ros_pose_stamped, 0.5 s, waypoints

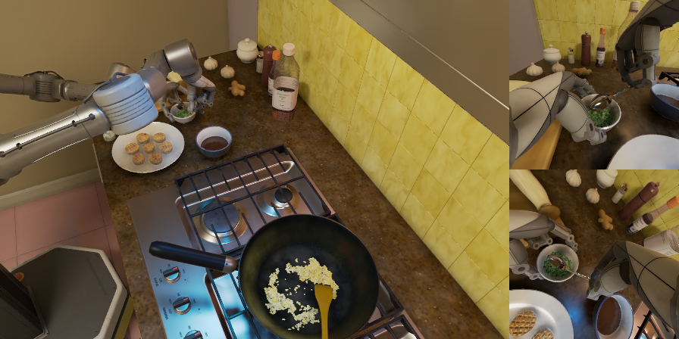R 729 -114 991, -31 -11 -94, 92 20 -33, 0, tips 18 43 122, 20 57 123, 7 49 67, -11 46 60. L 715 -30 941, 16 -63 -76, -99 -10 -12, 76, tips 11 -5 134, 26 -100 135, 6 -94 135, -11 -47 60. Camera 285 -993 1814, 40 52 -76, 79 -61 1
right_pose: {position: {x: 0.7290, y: -0.1142, z: 0.9915}, orientation: {x: -0.615, y: -0.770, z: 0.144, w: 0.089}}
right_gripper: {position: 0.0000}
right_thumb: {thumb_x: 0.0184, thumb_y: 0.0429, thumb_z: 0.1222}
right_index: {index_x: 0.0196, index_y: 0.0568, index_z: 0.1227}
right_middle: {middle_x: 0.0069, middle_y: 0.0489, middle_z: 0.0675}
right_ring: {ring_x: -0.0107, ring_y: 0.0463, ring_z: 0.0604}
left_pose: {position: {x: 0.7148, y: -0.0295, z: 0.9411}, orientation: {x: 0.682, y: -0.643, z: 0.294, w: 0.186}}
left_gripper: {position: 0.0756}
left_thumb: {thumb_x: 0.0111, thumb_y: -0.0050, thumb_z: 0.1340}
left_index: {index_x: 0.0257, index_y: -0.0998, index_z: 0.1353}
left_middle: {middle_x: 0.0064, middle_y: -0.0937, middle_z: 0.1354}
left_ring: {ring_x: -0.0108, ring_y: -0.0466, ring_z: 0.0603}

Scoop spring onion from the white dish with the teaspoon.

right_pose: {position: {x: 0.7298, y: -0.1144, z: 0.9954}, orientation: {x: -0.615, y: -0.767, z: 0.155, w: 0.098}}
right_thumb: {thumb_x: 0.0194, thumb_y: 0.0498, thumb_z: 0.1192}
right_index: {index_x: 0.0206, index_y: 0.0528, index_z: 0.1217}
right_middle: {middle_x: 0.0069, middle_y: 0.0481, middle_z: 0.0680}
right_ring: {ring_x: -0.0107, ring_y: 0.0464, ring_z: 0.0603}
left_pose: {position: {x: 0.7146, y: -0.0295, z: 0.9415}, orientation: {x: 0.682, y: -0.643, z: 0.294, w: 0.186}}
left_gripper: {position: 0.0606}
left_thumb: {thumb_x: 0.0111, thumb_y: -0.0200, thumb_z: 0.1340}
left_index: {index_x: 0.0248, index_y: -0.0937, index_z: 0.1359}
left_middle: {middle_x: 0.0069, middle_y: -0.0866, middle_z: 0.1345}
left_ring: {ring_x: -0.0107, ring_y: -0.0459, ring_z: 0.0606}
